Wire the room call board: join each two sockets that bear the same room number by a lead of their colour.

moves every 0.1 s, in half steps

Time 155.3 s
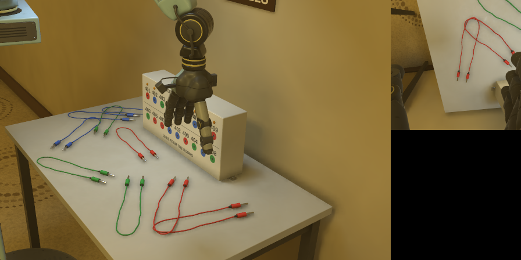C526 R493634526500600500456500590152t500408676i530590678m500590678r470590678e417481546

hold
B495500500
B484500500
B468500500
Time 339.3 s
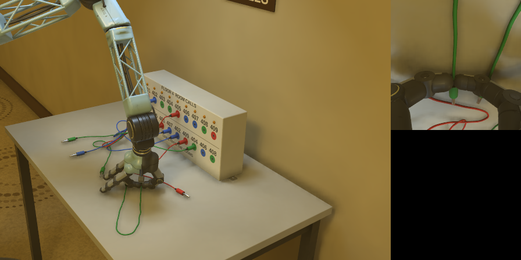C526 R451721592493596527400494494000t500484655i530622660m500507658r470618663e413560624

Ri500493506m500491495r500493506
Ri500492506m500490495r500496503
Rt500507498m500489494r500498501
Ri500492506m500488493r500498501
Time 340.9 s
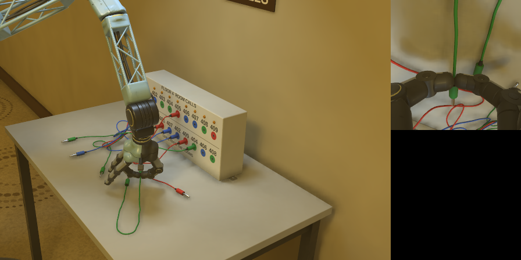C526 R450710592493596527400494494000t500485658i530605672m500507660r470600675e409552625

R500484500i500499500r500503498
R500494500i500502499r500504497
Ri500501499r500504497
hold
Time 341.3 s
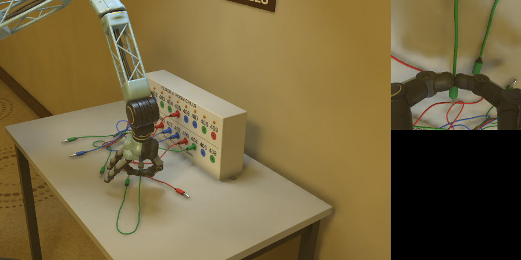C526 R450708592492596527400494494000t500485658i530605672m500507660r470603672e408551626

Ri500502498m500494497
Rt500504498i500508495r500509495
Ri500509494r500509495
Ri500509494r500509494
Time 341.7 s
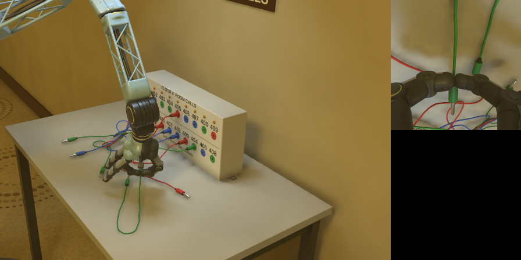C526 R450708592492596527400494494000t500486658i530612667m500507660r470612667e408551626

Ri500508494r500508494
Ri500508494r500507494
Ri500508493r500508494
Ri500508493r500508494
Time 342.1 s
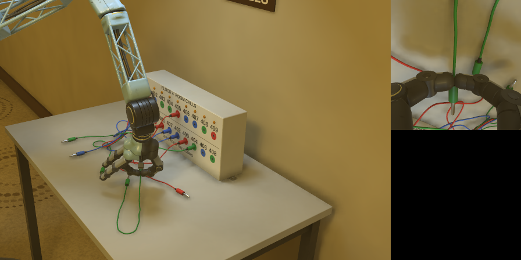C526 R450708592492596527400494494000t500486658i530620661m500507660r470619661e408551626

Ri500506494r500507494
hold
hold
R503496503498502500500
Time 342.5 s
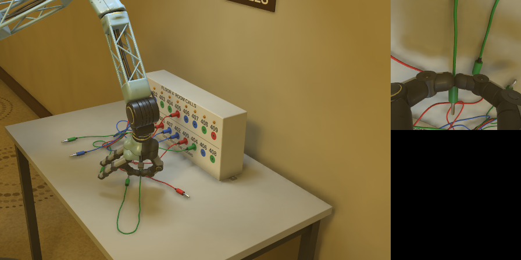C526 R450708592492596527400494494000t500486658i530626655m500507660r470626655e408551626

R506492507498506500500
R510486516496510499500
R514482524494516499500
R518474535492522500500
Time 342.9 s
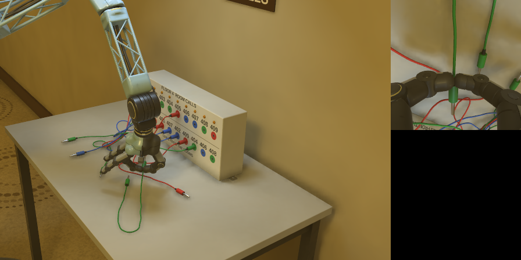C526 R453705595495597525400494503000t500486658i530626655m500507660r470626655e406550629

R524468540492530502500
R528466543490532502500
R532466540489534505500
R535470537489534505500
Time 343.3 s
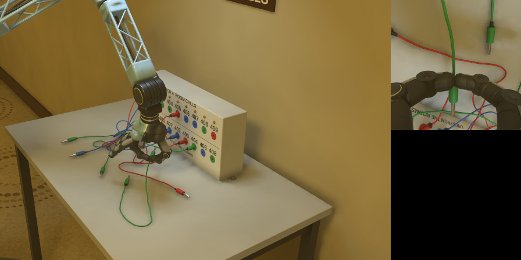C526 R459699603497598519404492526000t500486658i530626655m500507660r470626655e400547640

R538474532491536504500
R538480524491534504500
R543484519491534504500
R549490507491534506500
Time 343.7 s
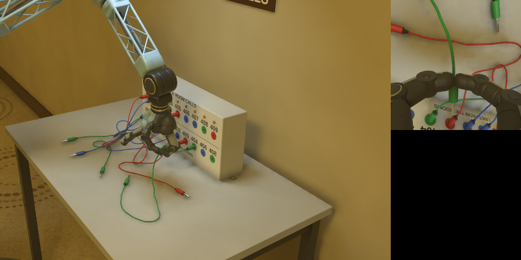C526 R467695608498599514413491549000t500486658i530626655m500507660r470626655e397550649

R553498498491536506500
R558508483491536506500
R558516476491534506500
R554524469494532508500
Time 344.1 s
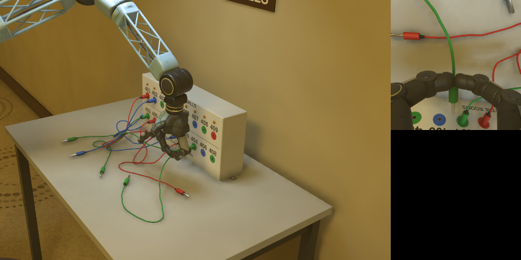C526 R478696605495600508428491569000t500486658i530626655m500507660r470626655e402561652

R549530462495528507500
R538532460497524505500
R527530467497518503500
R517522478498512500500
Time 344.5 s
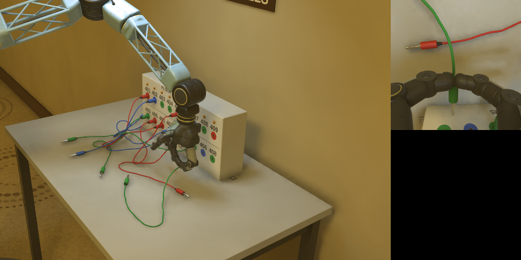C526 R485703598492599507440490579000t500486658i530626655m500507660r470626655e409572648

R509516484498506500500
R504506491
hold
hold
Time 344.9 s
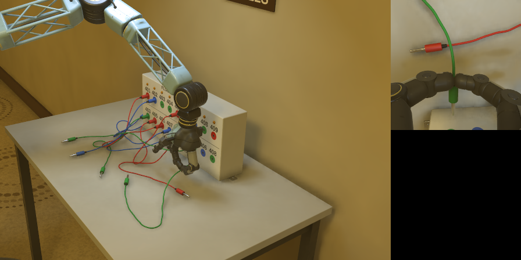C526 R486704596492599507442490581000t500486658i530626655m500507660r470626655e410575646

R500500500
hold
R505500503
R512500509
R524502517502502500500
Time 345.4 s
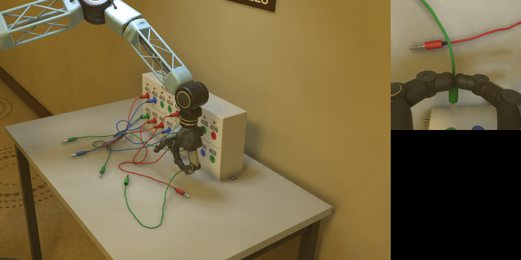C526 R488704597492599507442490580000t500486658i530626655m500507660r470626655e410575647

R541504527
R546504530
R544502531502500498500
R534500523
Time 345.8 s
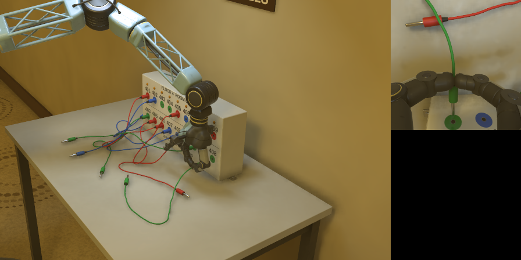C526 R496705603493599508442489581000t500486658i530626655m500507660r470626655e412580646

R524498517
R517498512
R512498509
R508498506
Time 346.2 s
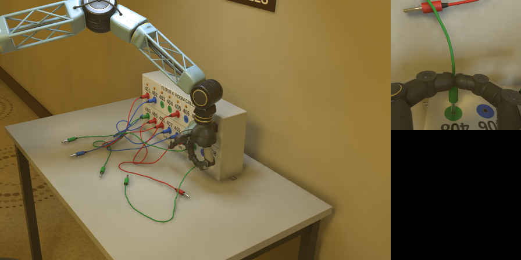C526 R500704606493599508442489581000t500486658i530626655m500507660r470626655e413582645

hold
hold
R500500500
hold
hold
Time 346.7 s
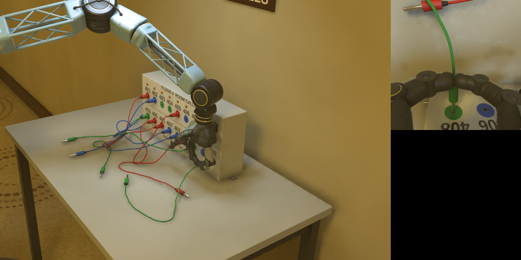C526 R500704606493599508442489581000t500486658i530626655m500507660r470626655e413582645

R500500500502500498500
R500498502503500495500
R502496502508502488500
R503494503511502485500
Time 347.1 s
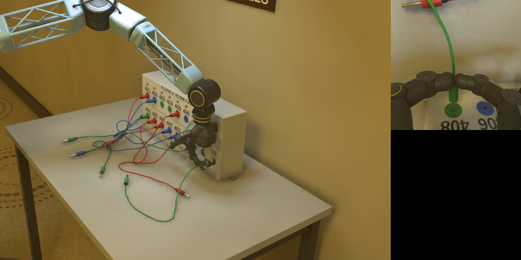C526 R500704606498599511442490581000t500486658i530626655m500507660r470626655e412580645

R505494503512502483500
R507496505509502488500i500497503r500501499
R512496509506502490500
R516498515505500495500
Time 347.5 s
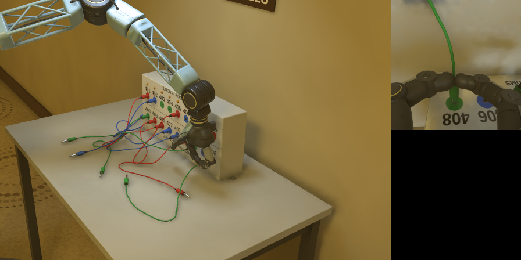C526 R502703607506598517443490581000t500486658i530623657m500508661r470627655e412575643

R519500518i500500501
R518500514502500498500
R521500518503500495500i500502498
R523500519i500502498
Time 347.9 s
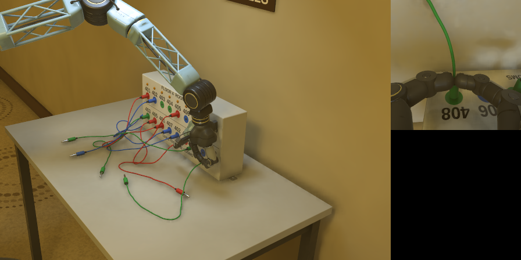C526 R505703609508598519442489581000t500486658i530624658m500508661r470627654e412575643

R522500517
R522500517502500498500i500503497
Rt500502499i500503497m500495498r500501499
R521500518502502498500t500502499r500502498
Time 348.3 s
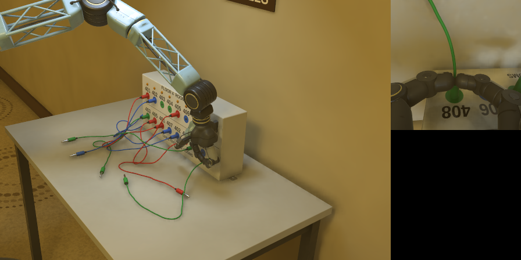C526 R505703609509598519442490581000t500486657i530623658m500509661r470628654e412576642

Rr500503497
hold
hold
R508500506m500496499r500503497
R500500498
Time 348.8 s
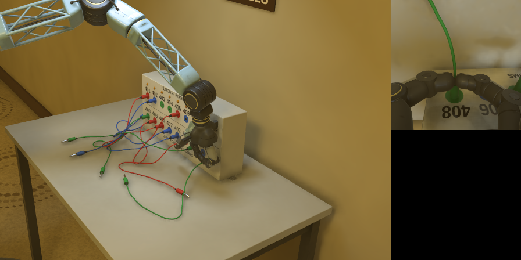C526 R505703609510598519442490581000t500486658i530623658m500509661r470629653e412575642

R497500497r500499501
hold
hold
R500500498r500498502
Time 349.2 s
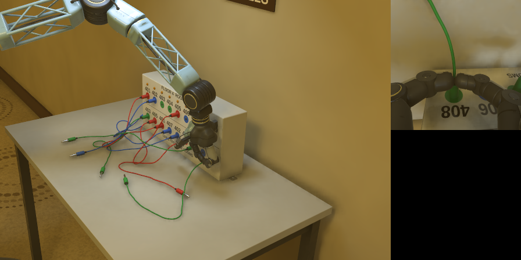C526 R505703609510598519442490581000t500486658i530623658m500508661r470629652e412575642

hold
Rr500498502
Rt500501500m500503499r500497503
Rt500497500m500507498r500496504
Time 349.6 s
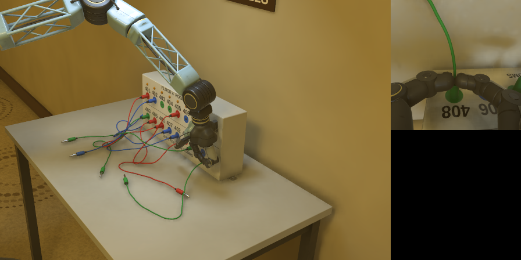C526 R505703609510598519442490581000t500486658i530623658m500509661r470628654e412575642

R500502500t500493500m500512498
Rt500491500m500512499
R498500502m500507501
Rm500502501r500499501
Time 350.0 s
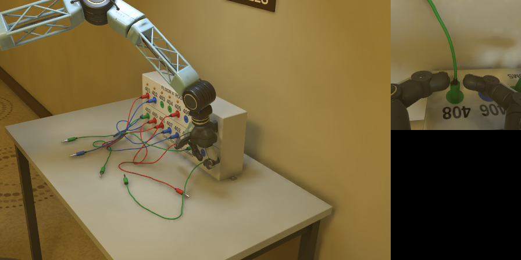C526 R505704609510598519442490581018t500479658i530623658m500521659r470625657e412575642

R500498500r500499501
R498490498r500500499
R492480494r500499501
R483462488500502500500r500501498
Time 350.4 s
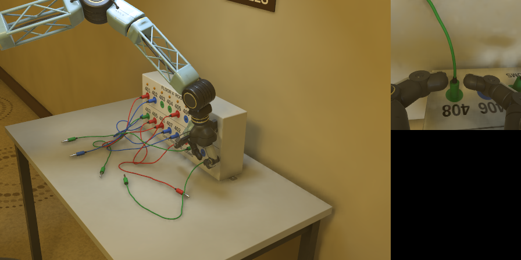C526 R504702609510598519442490581020t500477658i530623658m500521660r470623659e412573642

R475452481500506500500r500504496
R465456473500516500500r500504497
R457472467500526500500r500503497
R453486464498540500500r500503497
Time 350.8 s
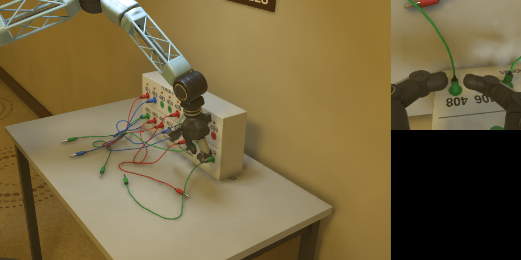C526 R499694604511598519448490585020t500477658i530623658m500521660r470623658e408564643

R455490465498550498500r500501499
R460494470498556498500
R470496476498558498500
R477500479498558500500
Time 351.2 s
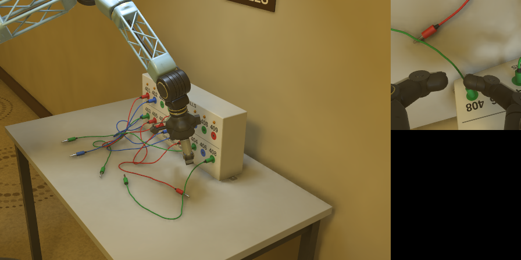C526 R490693598518597513480491598020t500477658i530623658m500521660r470625657e403560648

R479500482498558500500
R482500484498558500500
R484502485496560499500
R484506485496560501500
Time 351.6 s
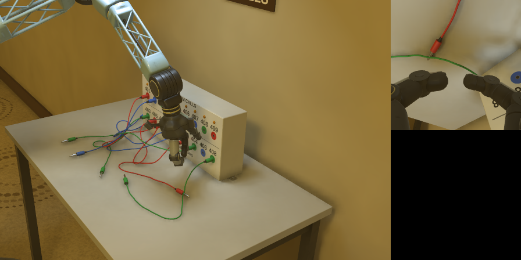C526 R486693593522598503526491596020t500477658i530623658m500521660r470625657e400561655

R484510485496558501500
R484516485498556500500
R487522487498552500500
R490528490498544500500
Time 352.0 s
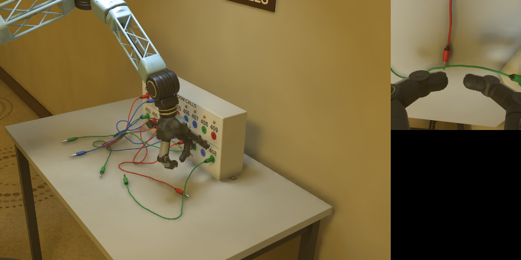C526 R483696590520598493561493579020t500477658i530623658m500521660r470625657e398567662

R492528492498534500500
R494524493498524500500
R495516497498514500500
R498508498
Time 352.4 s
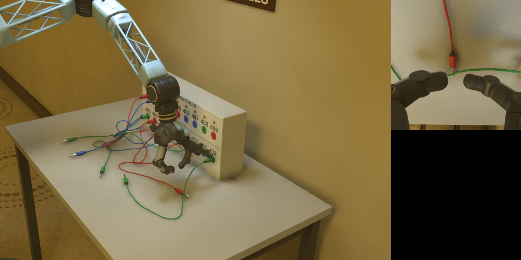C526 R482701589518598489575494566020t500477658i530623658m500521660r470625657e398573665

R500504500
hold
hold
hold
R500506500500502500500
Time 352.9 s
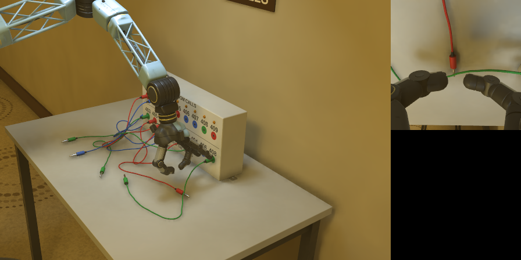C526 R482701589518598488575494566020t500477658i530623658m500521660r470625657e398574666

R500516500
R500536500500504500500
R500550500500506498500
R500560500500506498500
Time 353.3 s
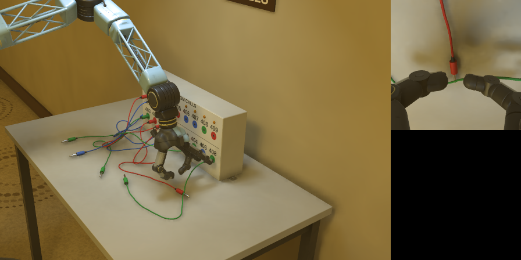C526 R482707589518598488577494563020t500477658i530623658m500521660r470625657e400578666

R498562500500504500500
R498554498
R500544498500502500500
R500528500
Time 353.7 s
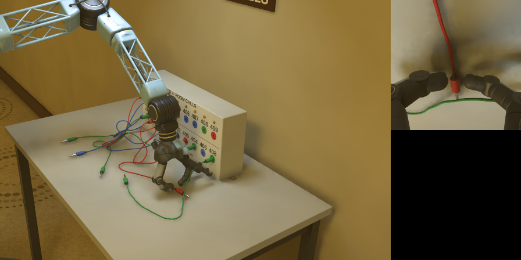C526 R482717589517598487578494562020t500477658i530623658m500521660r470625657e402585665

R500518502
hold
hold
R500502498t500501501i500501499m500498500
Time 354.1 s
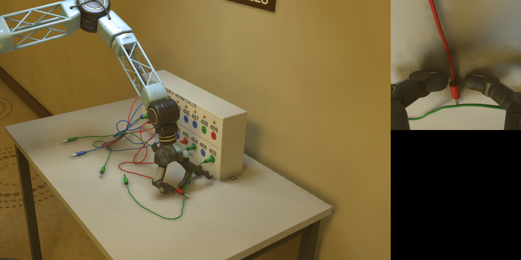C526 R482720589517598487579494561020t500477657i530623658m500521660r470625657e403587665

R502502498t500504501m500495500
hold
Rt500504501i500502498m500495500
Rt500503500m500495500
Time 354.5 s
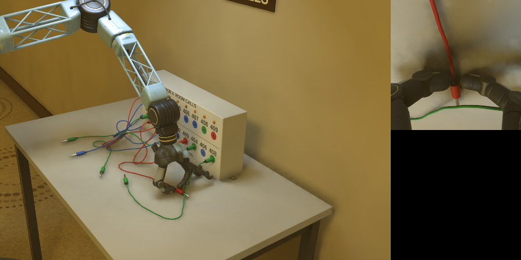C526 R482720589517598487579494561010t500481657i530622660m500515660r470625657e403587664

Rt500503500m500495500
Rt500503500m500495500
Rt500503501m500495500
R500502500t500503501m500495500
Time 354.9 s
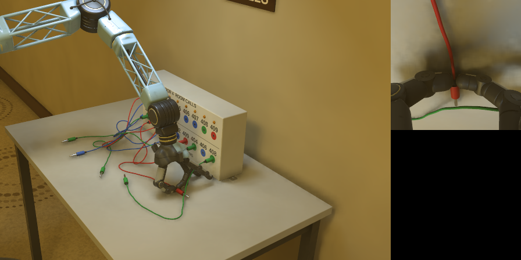C526 R482720589517598487579494562002t500484657i530622660m500510660r470625657e403587664

Rt500499500m500499499
R494496499t500503499i500502498m500494497r500497502
R485490499t500506496i500498502m500489493r500493506
R471486498t500509495i500494505m500485491r500493506
